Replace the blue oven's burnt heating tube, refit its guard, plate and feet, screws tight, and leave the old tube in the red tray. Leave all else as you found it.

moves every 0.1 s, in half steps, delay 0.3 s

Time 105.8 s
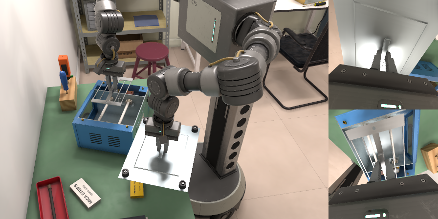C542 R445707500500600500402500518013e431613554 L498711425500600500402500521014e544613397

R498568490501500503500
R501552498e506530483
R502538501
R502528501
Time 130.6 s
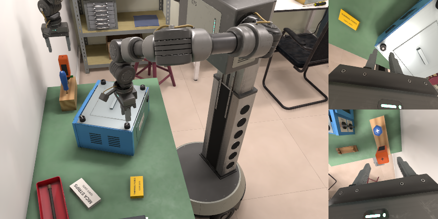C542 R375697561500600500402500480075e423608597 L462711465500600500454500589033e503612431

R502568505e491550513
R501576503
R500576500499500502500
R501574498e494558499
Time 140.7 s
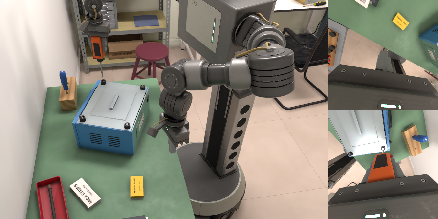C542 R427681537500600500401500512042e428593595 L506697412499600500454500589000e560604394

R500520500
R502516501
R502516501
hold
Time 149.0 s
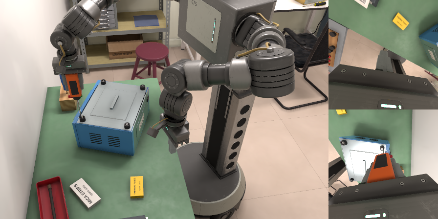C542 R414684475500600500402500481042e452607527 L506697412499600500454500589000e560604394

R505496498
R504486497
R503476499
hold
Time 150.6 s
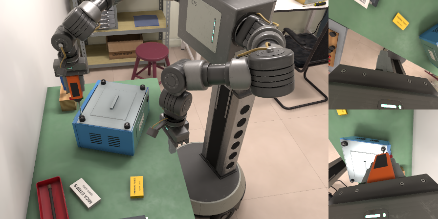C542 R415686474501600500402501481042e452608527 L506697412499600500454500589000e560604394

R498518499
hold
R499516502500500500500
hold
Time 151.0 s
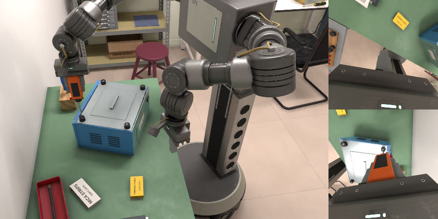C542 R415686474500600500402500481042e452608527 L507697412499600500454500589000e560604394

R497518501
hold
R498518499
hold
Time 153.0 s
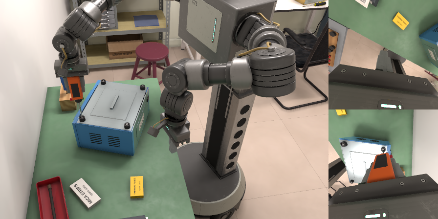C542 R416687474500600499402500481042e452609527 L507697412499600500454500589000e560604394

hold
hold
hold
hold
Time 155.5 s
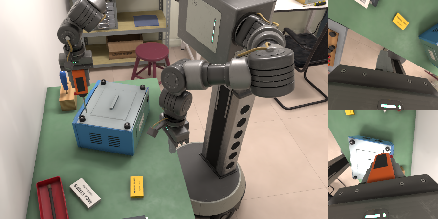C542 R427679472500600499403499477042e453599530 L506697412499600500454500589000e560604394

R611502479501504498500
R601502481500504500500
R576506487
R551510492498502499500
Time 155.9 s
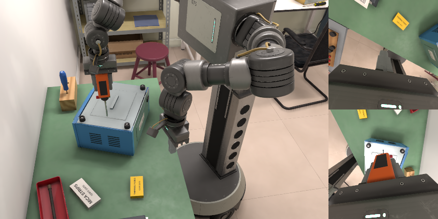C542 R448680468500600500402500480042e456597528 L506697412499600500454500589000e560604394

R523508498
hold
hold
R500498500
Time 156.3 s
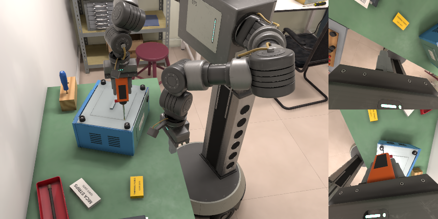C542 R462681465500600500402500482042e458598526 L506697412499600500454500589000e560604394

hold
R503504499
R502516501
R499526502
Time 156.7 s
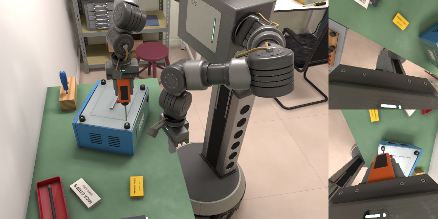C542 R462682465500600499402500482042e458598526 L506697412499600500454500589000e560604394

R499528502
R499522502
R502516501500500500500
R501516498
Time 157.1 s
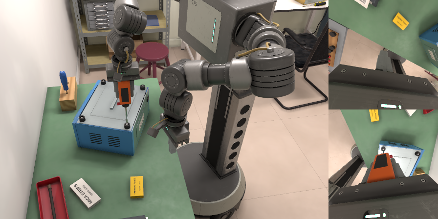C542 R462685465500600499402500482042e457601526 L506697412499600500454500589000e560604394

R499518497
hold
R498518499
hold
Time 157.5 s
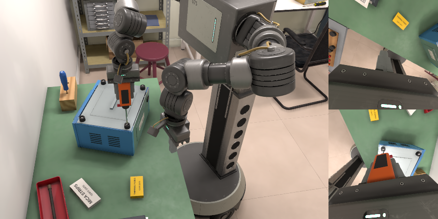C542 R462686465499600500402499482042e457601525 L507697412499600500454500589000e560604394

R500520500
hold
hold
R499520497
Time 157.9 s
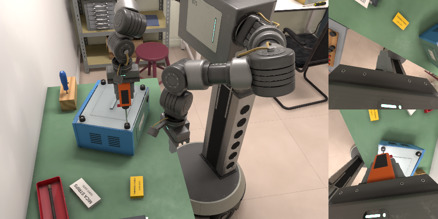C542 R462686465500600500402500482042e457601525 L507697412499600500454500589000e560604394

hold
R498520499
hold
R498520499
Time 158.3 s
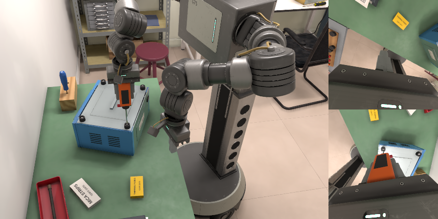C542 R462686465500600500402500482042e457602525 L507697412499600500454500589000e560604394

hold
R499522497
hold
hold
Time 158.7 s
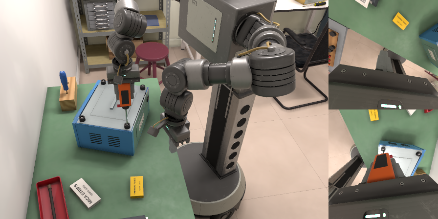C542 R462687465500600500402500482042e457602525 L507697412499600500454500589000e560604394

hold
hold
hold
hold
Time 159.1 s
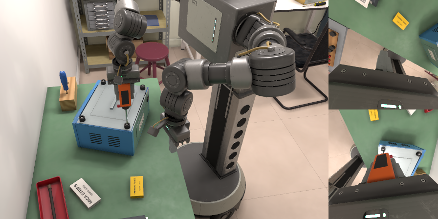C542 R462687465500600500402500482042e457602525 L507697412499600500454500589000e560604394

hold
hold
hold
hold
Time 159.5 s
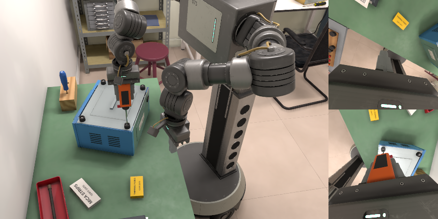C542 R462687465500600500402500481042e457602525 L506697412499600500454500589000e560604394

hold
hold
hold
hold
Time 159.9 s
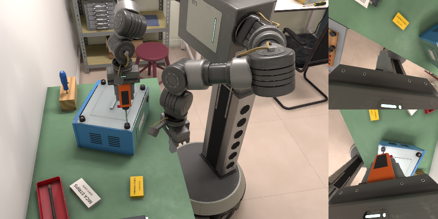C542 R462687465500600500402500480042e457602525 L506697412499600500454500589000e560604394

hold
hold
hold
hold
R500512500500500500500
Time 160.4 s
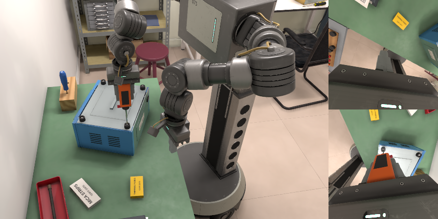C542 R462687465500600500402500481042e457602525 L507697412499600500454500589000e560604394

R500510500500496500500
R498506499501494498500
R498502499501492498500
hold
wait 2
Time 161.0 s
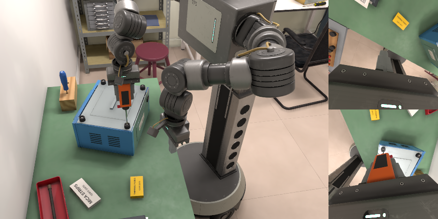C542 R462687465500600500403500477042e457602525 L506697412499600500454500589000e560604394

R501488503
R501472503
R502454510e504462515
R504448527e500448527
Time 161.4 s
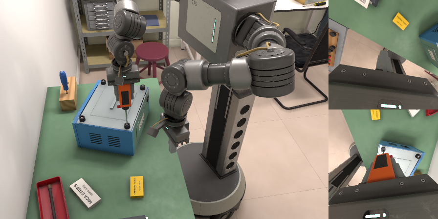C542 R462687465500600500403500476042e457602525 L506697412499600500454500589000e560604394

R512462562e475446555
R519484597e449460575
R522498618e435476586
R521500624501502498500e437486587
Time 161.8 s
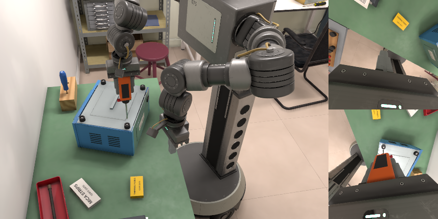C542 R463679470500600500403500476042e456593530 L506697412499600500454499589000e560604394

R521502624e445490584
R522502621e453490581
R525500620e458492580
R525500620500502500500e465492579
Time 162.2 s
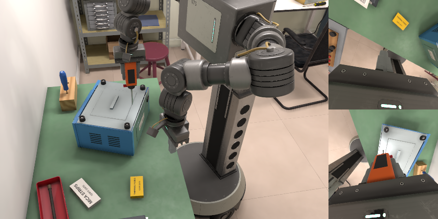C542 R467679493500600500403500477042e444590547 L506697412499600500454500589000e560604394

R523500619e471492577
R521502611e477492569
R515506586e481498551
R511512559e487506531
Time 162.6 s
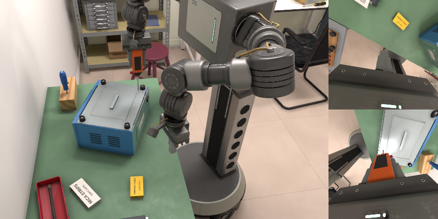C542 R471680515500600499402499478042e437588562 L506697412499600500454499589000e560604394

R506510528e494506513
Re498502504
hold
hold
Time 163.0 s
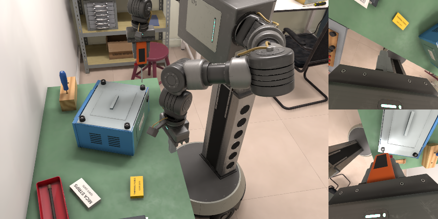C542 R474681528500600499402500478042e434588569 L506697412499600500454500589000e560604394

hold
R501510503
R502520501
R502526501
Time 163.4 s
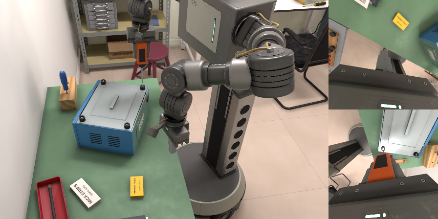C542 R474682528500600500402500478042e434588569 L506697412499600500454500589000e560604394

R501524498
R500520500
R500516500
R501516503
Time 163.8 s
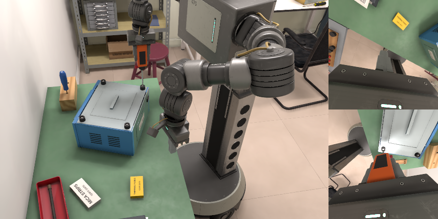C542 R474686528500600500402500478042e433592567 L506697412499600500454500589000e560604394

R499518502
hold
hold
hold
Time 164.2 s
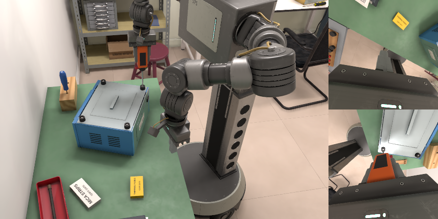C542 R474686528499600500402499478042e433592566 L507697412499600500454500589000e560604394

R499518502
hold
R499520502
hold
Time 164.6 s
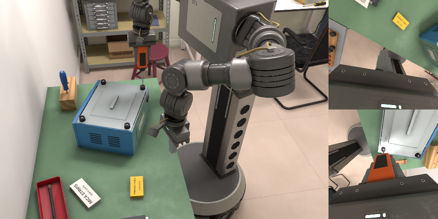C542 R474686528499600500402499478042e433592566 L507697412499600500454500589000e560604394

hold
R497520501
hold
R499520502
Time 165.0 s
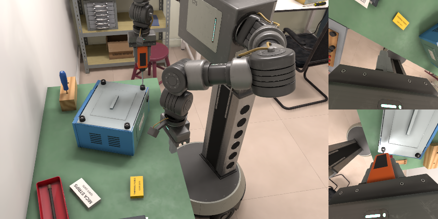C542 R474687528499600500402499478042e433593566 L507697412499600500454500589000e560604394

hold
R499520502
R497520501
hold
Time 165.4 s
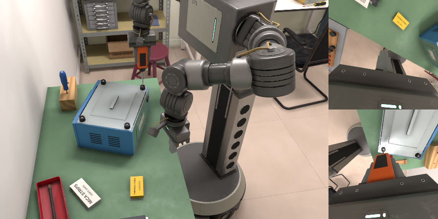C542 R474687528499600500402499478042e433593566 L507697412499600500454500589000e560604394

R497522501
hold
hold
hold
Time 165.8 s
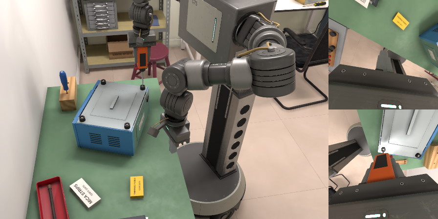C542 R474687528499600500402499478042e433593566 L507697412499600500454500589000e560604394

R499518502501502498500
hold
hold
hold
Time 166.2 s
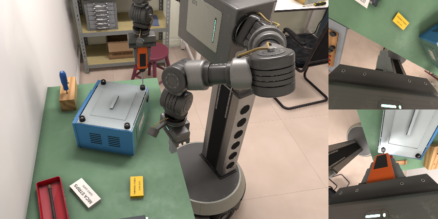C542 R474688528499600500403499477042e433593566 L506697412499600500454500589000e560604394

hold
hold
hold
hold
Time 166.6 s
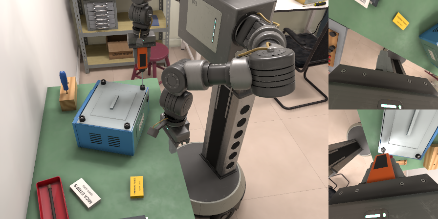C542 R474688528499600500403499477042e433593566 L506697412499600500454500589000e560604394

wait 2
R498512504501500498500
R498508504501496498500
R498506504501492498500
R499502502501492498500
hold
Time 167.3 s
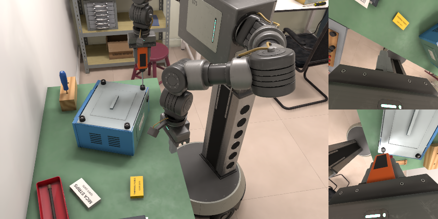C542 R474688528499600500403499477042e433593566 L506697412499600500454500589000e560604394

hold
hold
R499488502
R496474503
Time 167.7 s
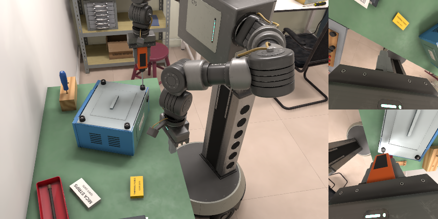C542 R474688528500600500404500473042e433594566 L506697412499600500454500589000e560604394

R485458508
R466454514e502466555
R434466525e489482580
R404482535500502500500e483504592
R386496539500504500500e485506597
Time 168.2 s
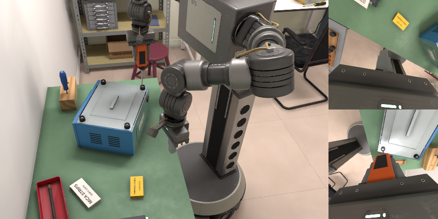C542 R472683529500600500404500473042e433589572 L506697412499600500454500589000e560604394

R380498543e495498591
R381498541499504502500e497500581
R384496540e494512571
R384498540501504503500e495516560
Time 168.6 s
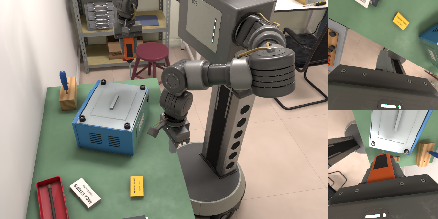C542 R454680535501600500403501475042e430589590 L506697412499600500454500589000e560604394

R384500540e496516547
R381504541502504501500e496516538
R381506541500504500500e496518527
R381516541499504502500e494520517
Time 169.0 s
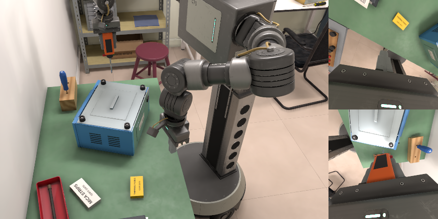C542 R431679543500600500403500477042e429592602 L506697412499600500454500589000e560604394

R385524539
R387532538501502503500
R390536537501504503500
R387540538
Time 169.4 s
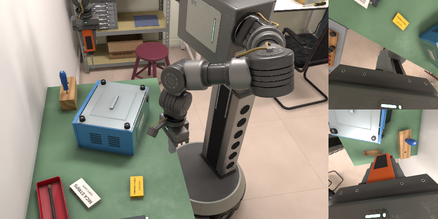C542 R409682551501600500402501479042e428596607 L506697412499600500454500589000e560604394

R390544537501504503500
R407556530
R431570521
R461570512
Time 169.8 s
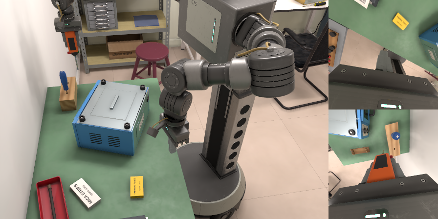C542 R387689558501600500402501481042e425603603 L506697412499600500454500589000e560604394

R485556504
R499530497
hold
hold
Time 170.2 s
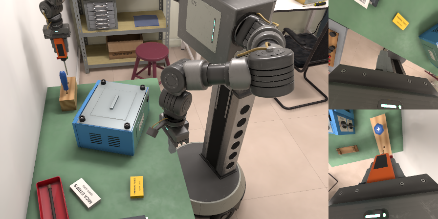C542 R375702562500600500402501482042e422613598 L506697412499600500454500589000e560604394

hold
hold
R500498500
R500500500
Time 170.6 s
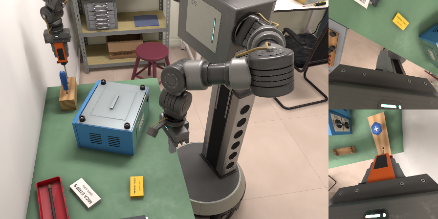C542 R375705562500600500402500482042e422614598 L506697412499600500454500589000e560604394

R499512497
R501522494
R501528494e495530497
R502524496
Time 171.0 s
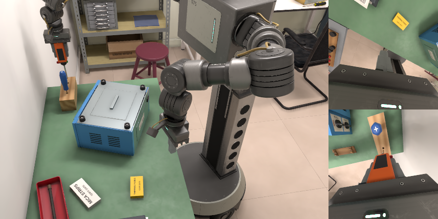C542 R375705562500600500402500482042e422614597 L506697412499600500454500589000e560604394

R502522501
R502520501498498499500
R502520501
R500520500
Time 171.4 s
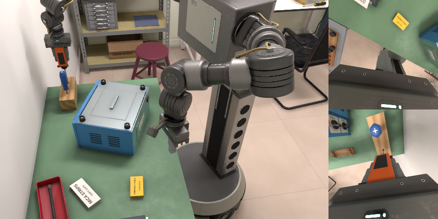C542 R375711561500600500402500482042e421619597 L506697412499600500454500589000e560604394

R500522500
R501526498
R501534498
R500542500
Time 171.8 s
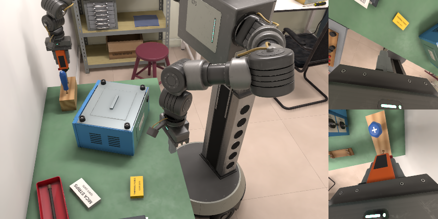C542 R375715561500600500402500481042e420622597 L506697412499600500454500589000e560604394

R502546501
R500538500
R500522500
hold
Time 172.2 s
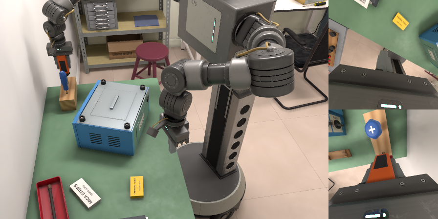C542 R375723561501600500402500481042e420627595 L506697412499600500454500589000e560604394

R503498499
hold
hold
hold
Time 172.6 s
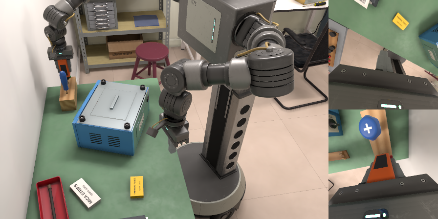C542 R375727561500600500402500481042e420630595 L506697412499600500454500589000e560604394

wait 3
R501498498500500500528
hold
hold
R502498501
hold
